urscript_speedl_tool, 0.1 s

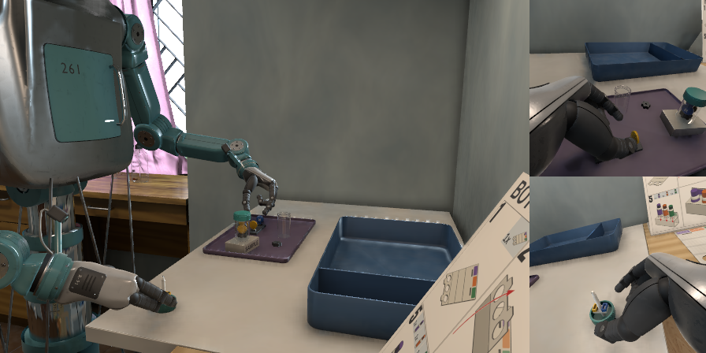R -175 296 604, 41 57 71, 86 0 -50, 36, tips 15 12 124, 15 81 126, 6 44 75. L -20 265 1040, -20 71 -68, -96 0 28, 20, tips 15 -22 124, 16 -71 126, 6 -43 75. Base. Camera 326, 0 17 99, 100 0 0

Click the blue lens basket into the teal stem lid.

speedl(in_tool([-0.013, 0.006, 0.064, 0.02, -0.10, 0.02]), a=5) # right
rq_move(162) # right
set_thumb([0.000, 0.000, 0.000]) # right
set_index([0.000, 0.000, 0.000]) # right
set_middle([0.000, 0.000, 0.000]) # right
speedl(in_tool([-0.002, -0.002, 0.061, 0.00, 0.00, 0.00]), a=5) # left
rq_move(201) # left
set_thumb([0.000, 0.000, 0.000]) # left
set_index([0.000, 0.000, 0.000]) # left
set_middle([0.000, 0.000, 0.000]) # left
set_base([0.000, 0.000, 0.00])
